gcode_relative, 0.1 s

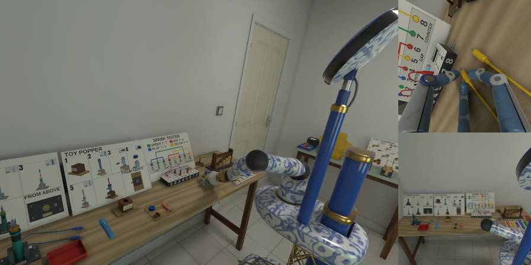R 560 157 17, 83 -9 -55, -54 6 -84, 20, tips 0 -19 146, 16 7 145, -16 7 146. Base. Camera -237 1106 711, 66 -69 -29, -69 -71 13

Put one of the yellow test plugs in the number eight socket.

G91 G1 X0.0 Y0.0 Z0.0 A0.0 B0.0 C0.0 S23.2
M100 (index) -0.1 1.0 1.0
M100 (middle) 0.8 1.2 1.0
